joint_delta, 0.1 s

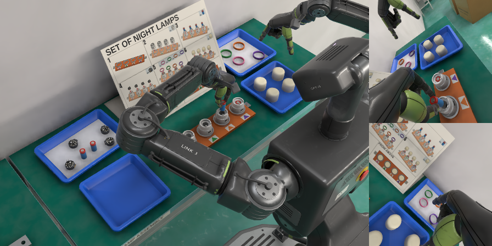R joints 104 77 -80 120 84 -78 34, 432 -309 171, -1 0 -100, 98 18 -1, 72, tips 15 -12 123, 15 106 124, 6 43 74, -10 40 66, -21 39 60. L joints 107 28 -101 108 106 -46 -2, 404 -38 103, -1 0 -100, -19 98 0, 6, tips 15 -32 124, 16 -59 126, 7 -45 63, -10 -43 56, -22 -41 51. Torso joints 288. Base. Camera -256 712 1106, 50 -44 -75, -66 -75 0

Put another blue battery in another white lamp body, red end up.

R500500500500500500500499t500500500i500500500m500500500r500500500l500499500 L491499495499490507500494t501488496i502512496m500500500r500500500l500500500
